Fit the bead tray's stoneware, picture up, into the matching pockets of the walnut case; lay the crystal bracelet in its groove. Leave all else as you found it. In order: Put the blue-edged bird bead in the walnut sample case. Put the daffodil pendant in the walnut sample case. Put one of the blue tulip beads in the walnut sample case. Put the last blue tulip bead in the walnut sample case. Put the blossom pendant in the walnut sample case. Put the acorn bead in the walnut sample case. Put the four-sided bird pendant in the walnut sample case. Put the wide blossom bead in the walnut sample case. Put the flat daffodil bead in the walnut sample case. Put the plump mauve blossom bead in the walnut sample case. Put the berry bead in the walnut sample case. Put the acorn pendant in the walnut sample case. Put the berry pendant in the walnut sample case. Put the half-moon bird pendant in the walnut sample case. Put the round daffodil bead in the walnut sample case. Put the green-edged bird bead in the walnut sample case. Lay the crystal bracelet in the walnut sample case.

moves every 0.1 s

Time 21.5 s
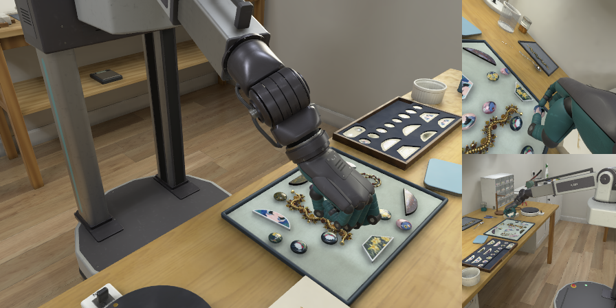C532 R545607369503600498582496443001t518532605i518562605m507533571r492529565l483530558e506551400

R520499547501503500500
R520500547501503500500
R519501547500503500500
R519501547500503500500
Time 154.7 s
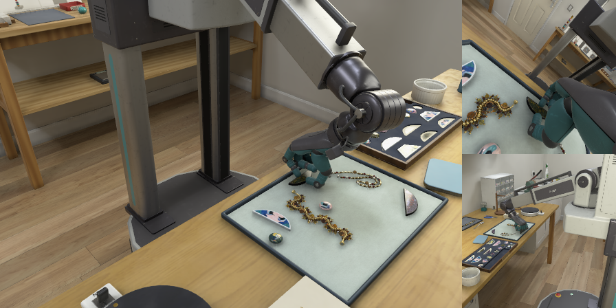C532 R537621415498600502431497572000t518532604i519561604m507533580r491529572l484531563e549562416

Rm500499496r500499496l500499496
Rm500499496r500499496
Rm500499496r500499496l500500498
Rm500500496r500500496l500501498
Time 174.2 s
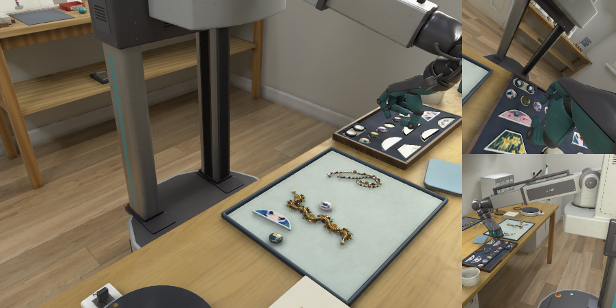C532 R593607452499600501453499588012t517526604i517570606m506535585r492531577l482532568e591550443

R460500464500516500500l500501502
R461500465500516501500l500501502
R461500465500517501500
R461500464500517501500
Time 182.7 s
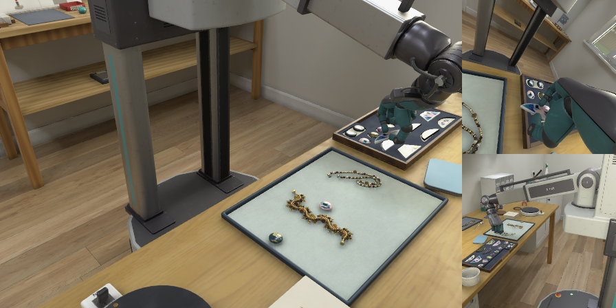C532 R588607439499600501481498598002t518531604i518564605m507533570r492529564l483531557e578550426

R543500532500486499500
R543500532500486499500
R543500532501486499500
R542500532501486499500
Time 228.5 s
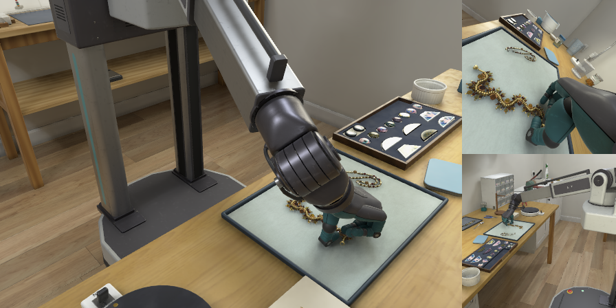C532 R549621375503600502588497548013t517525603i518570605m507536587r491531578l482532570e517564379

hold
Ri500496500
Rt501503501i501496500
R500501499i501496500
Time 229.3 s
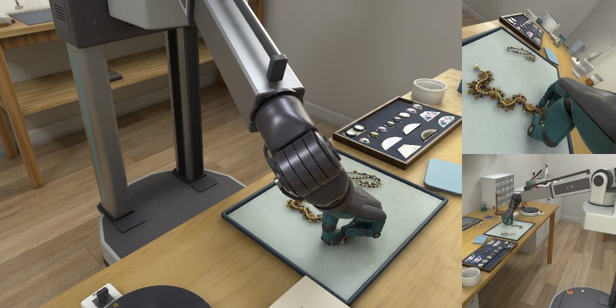C532 R549621375503600501588497548003t517531604i518562605m507536586r491531578l482532570e517564379

Rt500502499i500497499m500500499r500499498l501500500
Rt501503498i501497498m500499496r500499496l501500497
Rt500504498i501495497m500498496l501499496
Ri501495498m500498496r500499496
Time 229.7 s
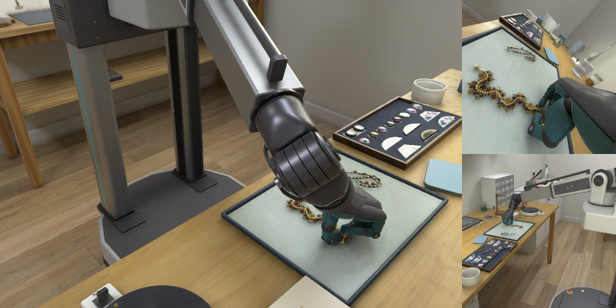C532 R549621375503600501588497548001t518532604i519561604m507535583r491531575l482531567e517564379

Rm500498496r500499496l501500497
hold
Rm500500497r500499496
hold
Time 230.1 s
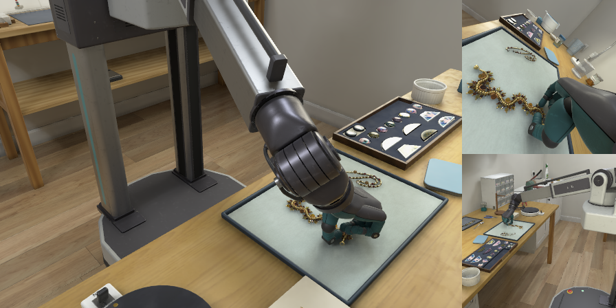C532 R549621375503600501588497548000t518533604i519562605m507534579r492530572l482531564e517564379

hold
hold
hold
R501495499
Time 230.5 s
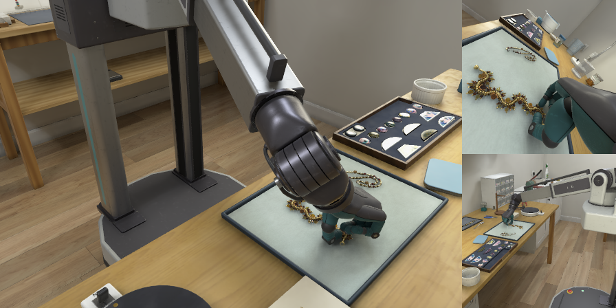C532 R549621375503600502588497548000t518533604i519562605m507534579r492529571l482531564e517564379

R502489497
R505483493
R507479488t501504498i501494497m500499498r500500497l501500499
R509473484m500499496r500499496l501500497
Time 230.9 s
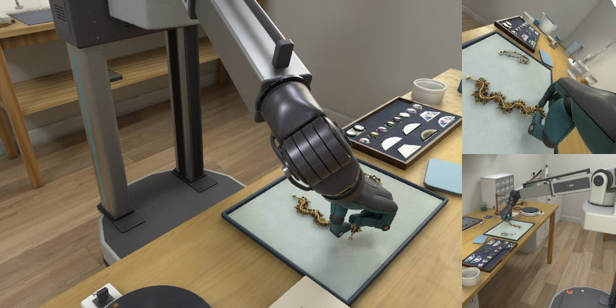C532 R552613371503600501588497548000t518533604i519561604m507534578r492529571l483531563e518558376

R509468482t500502498i500496498m500499496r500499496l501500497
R507464487r500500496
R505460492
R502457496
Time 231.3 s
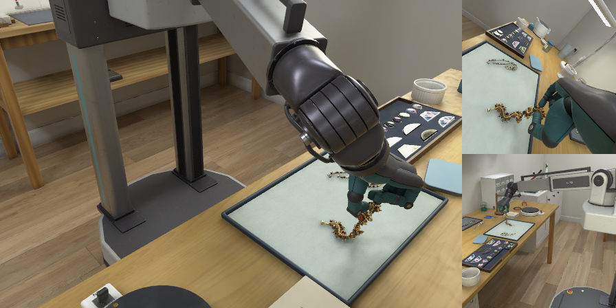C532 R554597366503600501588497548000t518533605i519561604m507533574r492529567l483531560e521544371

R501458499m500500499r500501498
R501463502
R502468504501501500500r500500498l501500500
R503474506501502500500
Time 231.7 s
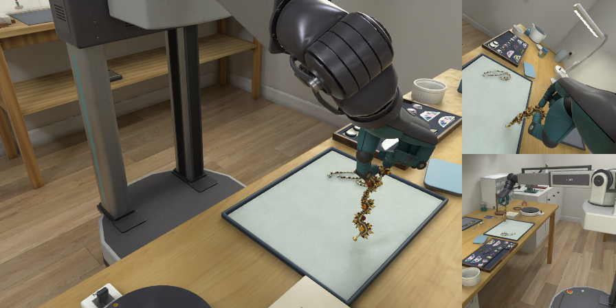C532 R555581367503600502588497547000t518533605i519561604m507533574r492529567l483531559e521530372

R505480510500503500500
R509488517500505500500
R512496524500506500500i501497499
R515500531500508500500
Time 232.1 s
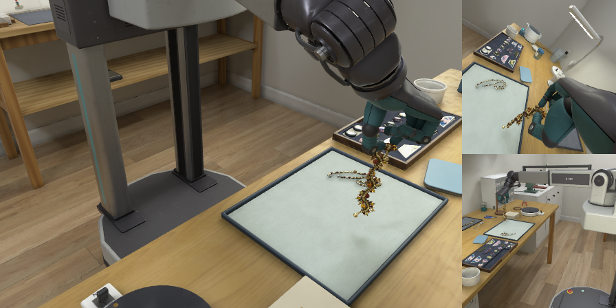C532 R559577376503600501592497540000t518533604i519561604m507533574r492529566l483531559e523525381

R518501536500510500500
R520500541500511501500i500496498
R523500545500512501500t500503497m500500499r499500498l501500500
R524500548500513500500t500504497i501495497m500500498r499500497l501500499
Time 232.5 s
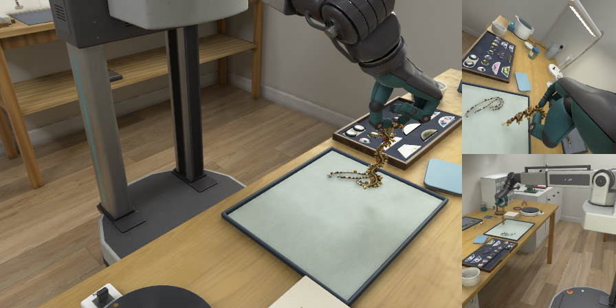C532 R568577394501600501597499523000t518533604i518561605m507533573r492529566l483531559e528525402

R524500549500514500500t500505497i501494497m500500497
R524500549500514500500t500506496i501493496
R525500550500513500500i501492496l500500499
R525499550500513500500r500500498
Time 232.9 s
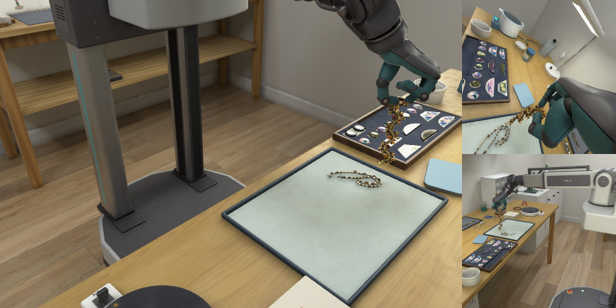C532 R579577416501600500600499503000t518533604i518561604m507533571r492529564l482531557e534524427

R524499549501513500500
R524500549501513500500l501500500
R524501549500513500500
R524500549500514501500
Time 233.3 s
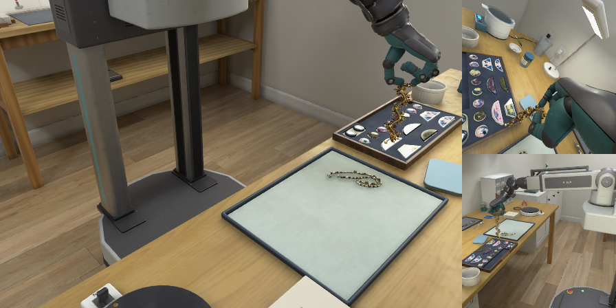C532 R589577437500600500599500483000t518533604i518561604m507533571r492529564l483531557e541524451

R525500549501514501500
R525500549501513500500
R524500549500513500500
R524499549500514500500
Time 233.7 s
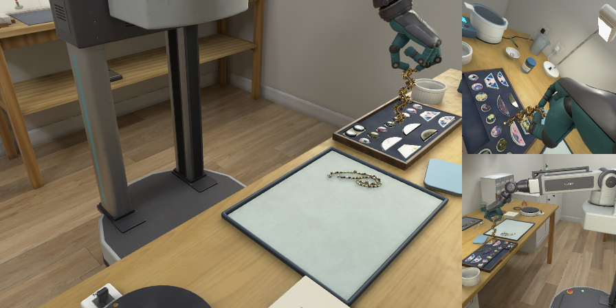C532 R600577459499600500593501463000t518533604i518561604m507533571r492529564l483531557e550523474

R524499549501514500500
R524500549501513500500
R524500548501513500500
R524500546502513500500
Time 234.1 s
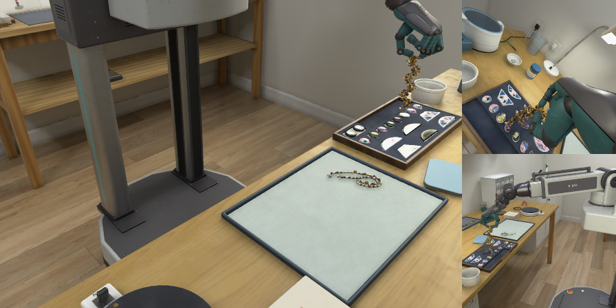C532 R610577480498600501584502445000t518533604i518561604m507533571r492529564l483531557e560523495

R522500544502512500500
R520500540501511501500
R518499536501510501500
R515499529501508500500
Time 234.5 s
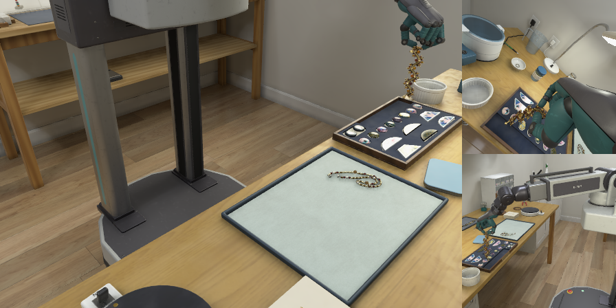C532 R618577497498600502574503433000t518533604i518561604m507533571r492529564l483531557e571523513

R511500522501506500500
R508500515501504500500
R506500510500503500500
R504499506500502500500
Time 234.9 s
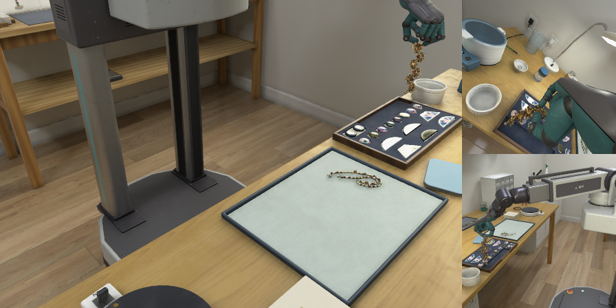C532 R622577504498600502570503428000t518533604i518561604m507533571r492529564l483531557e576523520

hold
R500500500
Rt500507495m500500499
hold
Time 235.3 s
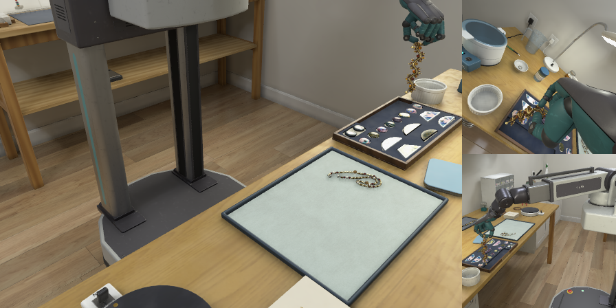C532 R622577504498600502569503428000t518534604i518561604m507533570r492529564l483531557e576523521

hold
hold
hold
R500499497
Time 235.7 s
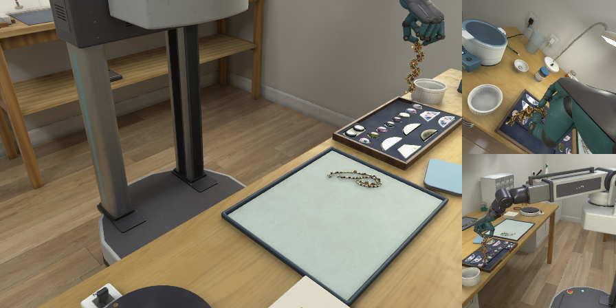C532 R622577504498600502569503428000t518534604i518561604m507533570r492529564l483531557e576523521

hold
hold
hold
hold
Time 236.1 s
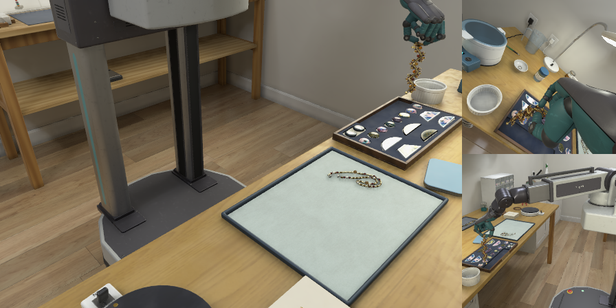C532 R622577504498600502569503428000t518534604i518561604m507533570r492529564l483531557e576523521

R500505500500501500500
R500510500
R498513498
R495514494
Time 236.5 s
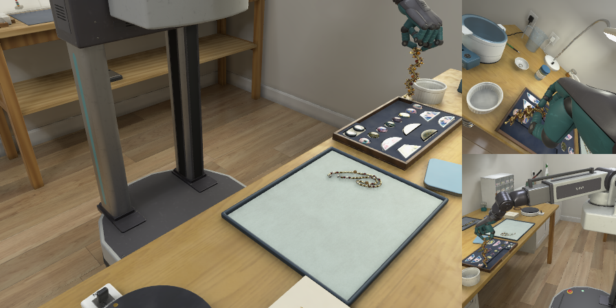C532 R621581504498600502569503427000t518534604i518561604m507533570r492529564l483531557e576526521

R491514490
R488514487
R486515486
R485515486
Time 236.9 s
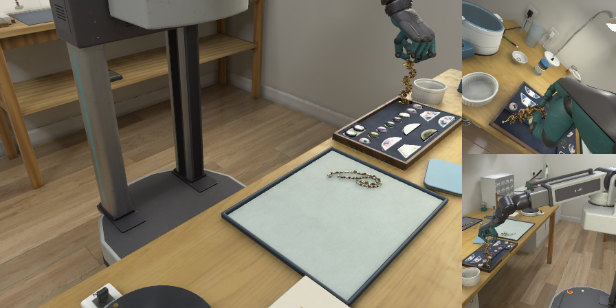C532 R616588499498600502569503427000t518534604i518561604m507533570r492529564l483531557e572531517

R485516485
R485516485
R485516485
R485515484
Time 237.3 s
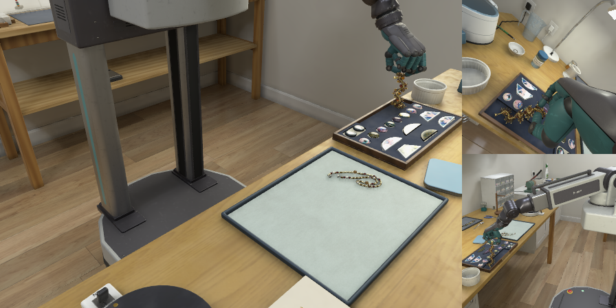C532 R610595493498600502569503428000t518534604i518561604m507533570r492529564l483531557e566536513

R485515485
R485515485
R485516485
R485516485
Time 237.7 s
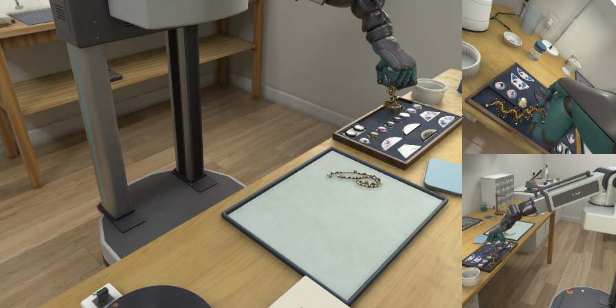C532 R603602487498600502569503427000t518534604i518561604m507533570r492529564l483531557e560542508

R485515485
R485515485
R485516485
R485516485
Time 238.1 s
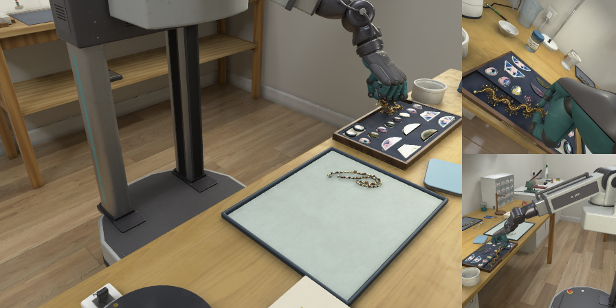C532 R597609481498600502569503428000t518534604i518561604m507533570r492529564l483531557e554547503

R485515485
R486515486
R489516489
R493516493
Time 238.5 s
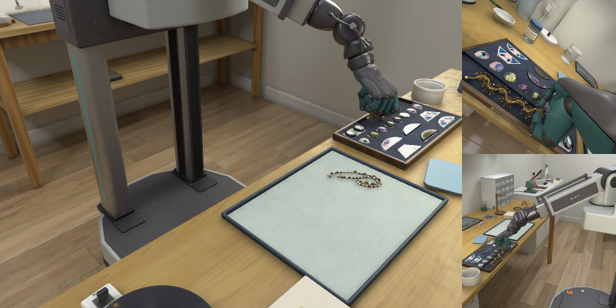C532 R591615476498600503569503428000t518534604i518561604m507533570r492529564l483531557e549553499

R499513497
R503509501
R505504504i501493497
R504501504
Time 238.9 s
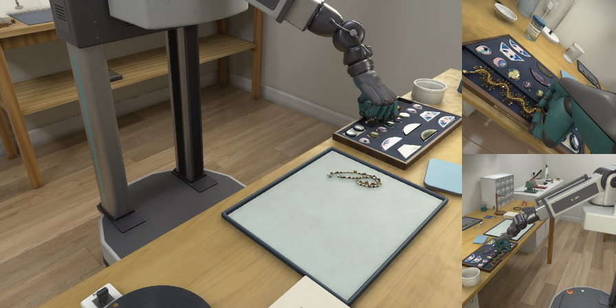C532 R593619477498600502569503427000t518534604i518561605m507533570r492529564l483531557e550556499

R503500502
hold
R500500499
hold
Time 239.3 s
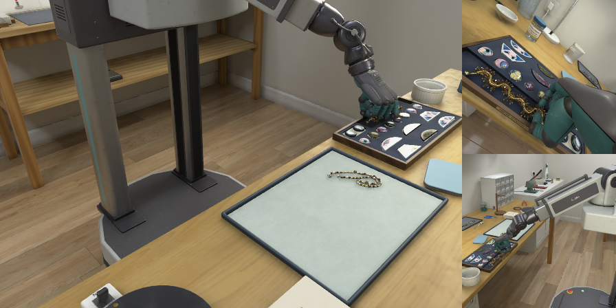C532 R593619477498600502569503427000t518534604i518561605m507533570r492529564l483531557e551556500

hold
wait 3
Rt500504498i501496498
Rt500501500i500499500r500500499
Rt500499500i500501500r499500500l499500500
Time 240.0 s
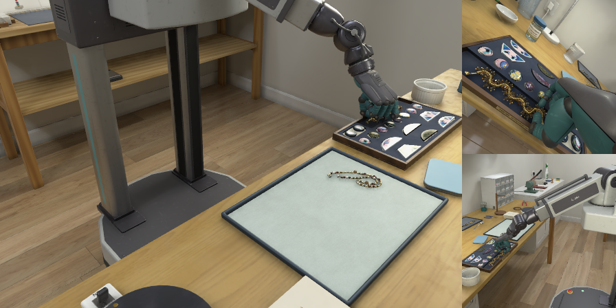C532 R593619477498600502569503427000t518534604i518561605m507533570r492529564l483531557e551556500

Rr499500500l499500500
Rt500499499i500502500r500500501l501500500
Rt500498500r501500500l501500500
Rt500495500i499506501
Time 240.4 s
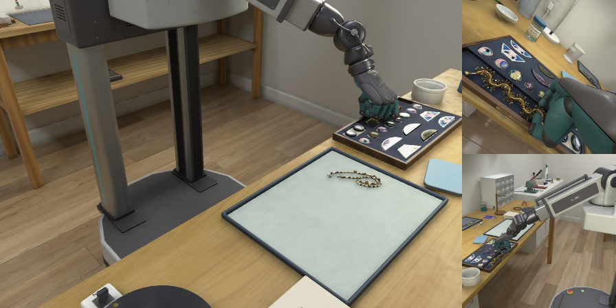C532 R593619478498600502569503427000t518532604i519562605m507533570r492529564l482531556e551556500

Ri499507501m500501507r500501505l500501504
Ri499508501m500501511r499501506l500500506
Ri499507501m500500509l500501510
Rm499503506r499502508
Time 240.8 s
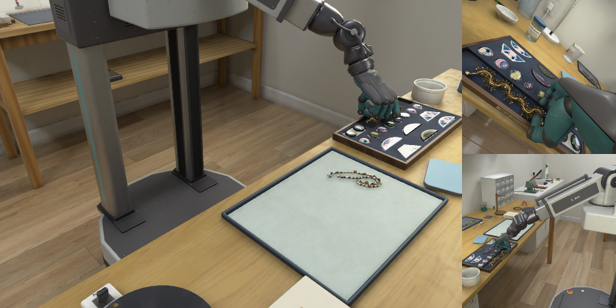C532 R593618478498600502569503427007t518528604i518567604m507533579r492530570l482531562e551556500

Ri499505502m499503505r499501507l500501508
Ri499504502m500501503l500500505
Rm500501503r500501502l500501504
Ri499503502m500501502r500500501
Rm500501503r500500501
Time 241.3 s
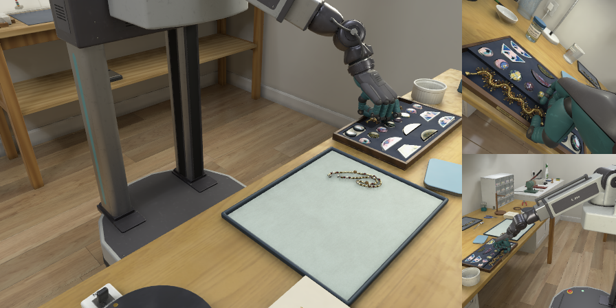C532 R593618478498600502569503428010t518528604i518569604m506536584r491531578l481532570e551556500

R500501498
R500494498i499502503
R500484498
R500471499500495500500i500498500
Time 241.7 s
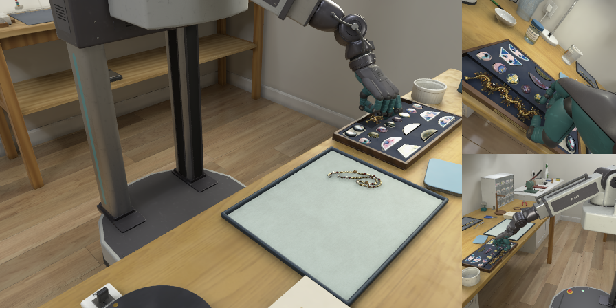C532 R593614477498600502569503428011t518528604i517571607m507536586r491531578l481532570e551553500

R500462499500490500500
R503455497500487500500i501497498
R508453494500486499500
R510453490500485499500
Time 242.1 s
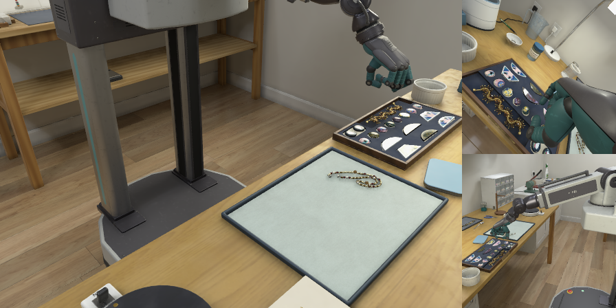C532 R595594476498600501582502443009t518528604i518568605m507536586r491531578l481532570e549538496

R509454486500485499500
R511461479500485499500
R514470472500485499500
R520483466500485499500
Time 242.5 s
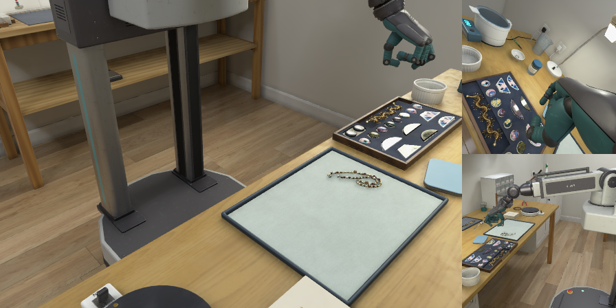C532 R601579467499600501593502463009t518528604i518568605m507536586r491531578l481532570e551525486

R524494463500486499500
R523499466500488499500
R518500472500491499500
R511500483500495499500
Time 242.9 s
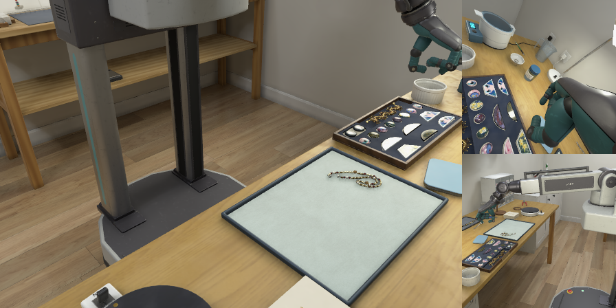C532 R610578454499600500598501478009t518528604i518568605m507536586r491531578l481532570e560524469

R504500493500498499500
hold
hold
hold
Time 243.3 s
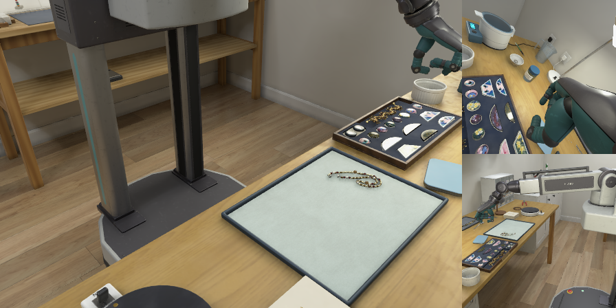C532 R610578454500600500598500479009t518528604i518568605m507536586r491531578l481532570e561525467

R492507498500501501500
R483514496500503502500
R474520495501505504500
R468525494501506505500
